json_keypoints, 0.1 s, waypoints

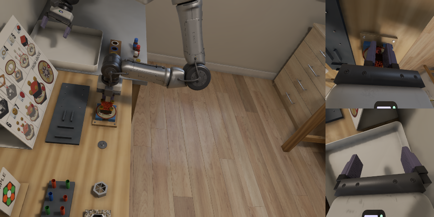R 145 -257 928, 72 12 -68, 33 -92 19, 94. L 274 155 859, 0 0 -100, -51 86 0, 20. Base. Camera 930 567 1657, -68 -18 -71, -47 85 23
{"right": {"points": [58.1, -271.6, 1009.3, 125.7, -204.9, 916.4, 163.7, -310.1, 938.6]}, "left": {"points": [273.8, 154.3, 978.8, 263.6, 171.7, 858.8, 284.2, 137.4, 858.8]}, "base": [0.0, 0.0, 0.000]}

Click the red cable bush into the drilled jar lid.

{"right": {"points": [58.1, -271.4, 1008.9, 125.8, -204.7, 916.0, 163.8, -309.9, 938.2]}, "left": {"points": [274.1, 154.5, 974.7, 268.4, 164.1, 854.7, 279.5, 145.3, 854.7]}, "base": [-0.2, -0.1, 0.000]}
